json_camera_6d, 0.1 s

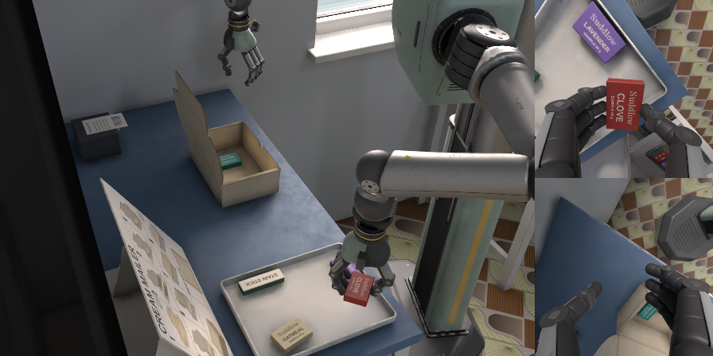R -79 -302 1743, -1 78 63, 88 30 -37, 59, tips 0 -39 145, 23 37 146, 0 37 146, -23 38 146. L 190 220 1227, -2 77 63, 93 25 -27, 42, tips 0 30 144, 23 -30 147, 0 -30 146, -23 -30 146. Base. Camera 1820, 1 -78 -62
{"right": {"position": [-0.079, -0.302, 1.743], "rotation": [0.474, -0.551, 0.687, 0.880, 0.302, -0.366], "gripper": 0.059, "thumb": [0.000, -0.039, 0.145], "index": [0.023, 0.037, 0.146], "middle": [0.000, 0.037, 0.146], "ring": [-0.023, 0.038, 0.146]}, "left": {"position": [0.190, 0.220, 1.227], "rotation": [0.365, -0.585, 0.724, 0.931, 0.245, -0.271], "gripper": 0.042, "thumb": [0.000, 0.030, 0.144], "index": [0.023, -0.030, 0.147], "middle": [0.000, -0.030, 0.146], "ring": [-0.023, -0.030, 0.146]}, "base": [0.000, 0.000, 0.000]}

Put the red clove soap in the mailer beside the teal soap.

{"right": {"position": [-0.079, -0.303, 1.743], "rotation": [0.474, -0.550, 0.688, 0.880, 0.302, -0.366], "gripper": 0.060, "thumb": [0.000, -0.040, 0.145], "index": [0.023, 0.038, 0.147], "middle": [0.000, 0.038, 0.146], "ring": [-0.023, 0.038, 0.146]}, "left": {"position": [0.183, 0.193, 1.220], "rotation": [0.409, -0.574, 0.709, 0.912, 0.272, -0.306], "gripper": 0.027, "thumb": [0.000, 0.001, 0.133], "index": [0.023, -0.013, 0.142], "middle": [0.000, -0.012, 0.142], "ring": [-0.023, -0.014, 0.142]}, "base": [0.000, 0.000, 0.000]}
